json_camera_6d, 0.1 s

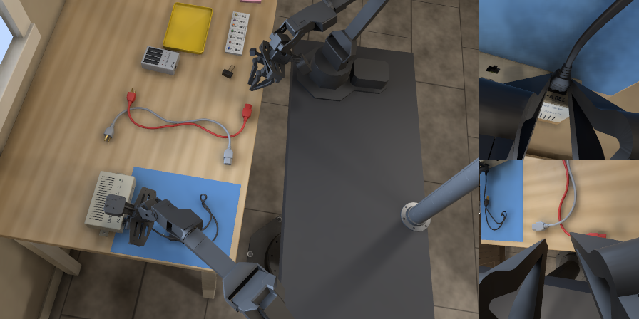R 38 -211 1274, -51 62 59, -12 -74 66, 26. L -305 171 1248, -58 24 78, -14 91 -38, 18. Camera 1257, 6 -41 -91
{"right": {"position": [0.038, -0.211, 1.274], "rotation": [-0.852, -0.264, -0.452, -0.124, -0.737, 0.665], "gripper": 0.026}, "left": {"position": [-0.305, 0.171, 1.248], "rotation": [0.803, 0.331, 0.495, -0.139, 0.912, -0.385], "gripper": 0.018}}

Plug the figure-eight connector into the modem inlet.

{"right": {"position": [0.038, -0.211, 1.274], "rotation": [-0.852, -0.264, -0.453, -0.125, -0.737, 0.665], "gripper": 0.025}, "left": {"position": [-0.307, 0.171, 1.249], "rotation": [0.811, 0.334, 0.480, -0.139, 0.907, -0.397], "gripper": 0.014}}
